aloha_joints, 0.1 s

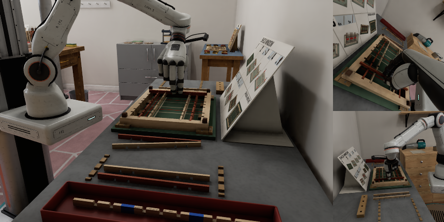R joints -45 24 92 -67 106 96, 514 265 46, 1 -5 -100, 25 -97 5, 1, tips 21 55 176, 34 77 178, 9 78 178, -14 60 80, -31 60 72. Torso joints 380. Camera 929 -645 314, -43 84 -34, 89 46 0
[-0.787, 0.414, 1.612, -1.164, 1.850, 1.669, 0.01, 0.021, 0.055, 0.176, 0.034, 0.077, 0.178, 0.009, 0.078, 0.178, -0.014, 0.060, 0.080, -0.031, 0.060, 0.072, 0.380]

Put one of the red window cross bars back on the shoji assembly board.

[-0.789, 0.417, 1.621, -1.158, 1.837, 1.684, 0.00, 0.023, 0.072, 0.171, 0.032, 0.069, 0.175, 0.008, 0.071, 0.174, -0.014, 0.060, 0.079, -0.031, 0.060, 0.072, 0.380]
